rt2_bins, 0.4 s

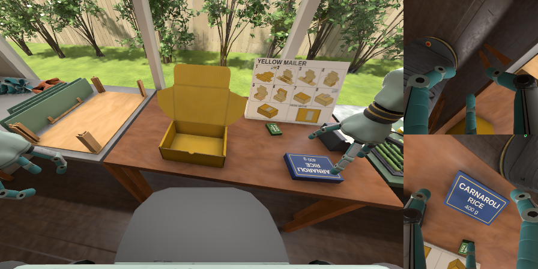R 369 -442 862, 0 0 -100, 9 100 0, 142, tips 0 -81 147, 70 40 147, -70 41 147. L 268 419 896, 0 0 -100, 50 87 0, 60, tips 0 38 147, 33 -19 146, -33 -19 147. Base. Head 0 46. Camera 104 0 1224, 69 0 -72, 0 -100 0

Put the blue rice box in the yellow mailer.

0 130 127 69 128 128 128 1 128 131 128 126 126 128 131 127 128 128 128 128 128 128 128 147 128 128 128 128 128 128 128 128 128 128 128 128 128 128
